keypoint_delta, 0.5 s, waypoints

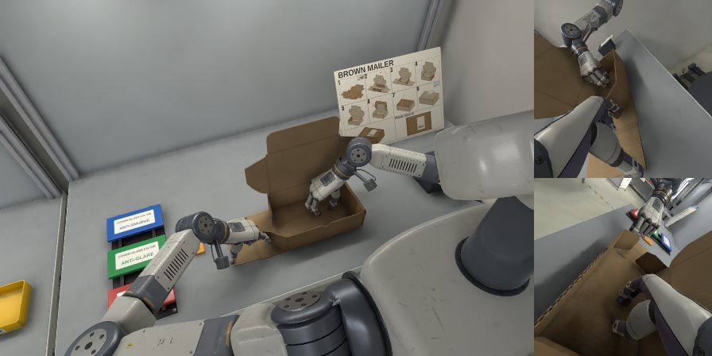R 131 852 645, 1 100 1, -95 1 -33, 27, tips 17 24 124, 23 64 124, 6 66 124, -10 40 63, -21 40 57. L -90 838 495, 8 100 5, -87 9 -48, 71, tips 15 12 123, 15 -104 124, 6 -43 75, -10 -40 66, -21 -38 60. Base. Camera 868, -4 74 68, 100 5 0

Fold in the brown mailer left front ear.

R502519500502501499494500496t498502501i500504501m500503501r500500502l500500501 L575502534504500501496501497t500499501i500504501m500500500r500501500l501500500 B500501500
